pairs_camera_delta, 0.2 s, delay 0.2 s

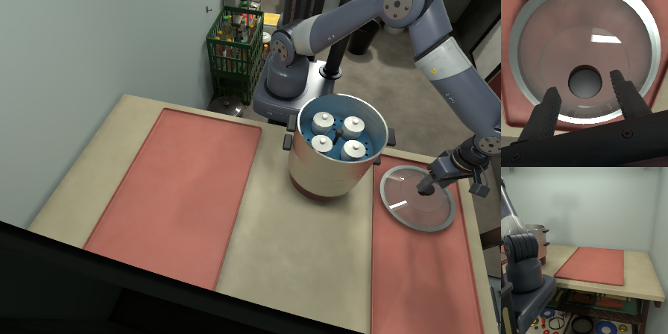R 508 51 731, -2 52 86, -99 13 -10, 58. Base. Camera 738, 1 -52 -86

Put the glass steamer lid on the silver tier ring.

position x=+0 y=+15 z=+25 rotation rx=+0.1 ry=-0.1 rz=+0.1 grip=-40 | base forward=+0 left=+0 turn_left=+0.0
